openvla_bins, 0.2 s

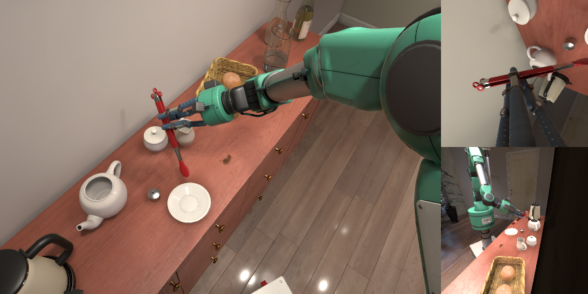R -160 -77 851, -89 19 42, 44 62 65, 22. Camera 930, 6 -56 -83

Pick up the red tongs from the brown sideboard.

127 146 117 148 108 127 32
